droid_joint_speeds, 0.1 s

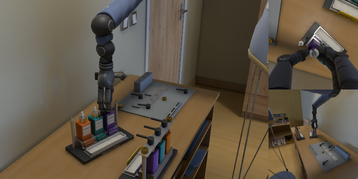R joints 85 34 -105 97 -73 -7 75, 759 -174 160, 0 0 -100, 22 98 0, 21, tips 0 -22 176, 15 21 178, -15 22 178. Torso joints 879. Base. Camera 705 1090 841, -5 -90 -43, -100 5 1

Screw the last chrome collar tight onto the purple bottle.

[0.08, 0.00, -0.11, -0.01, 0.12, 0.08, -1.43, 0.86, 0.000, -0.031, 0.000, 0.000, 0.021, 0.000, 0.000, 0.021, 0.000, -0.001, 0.000, 0.000, 0.00]
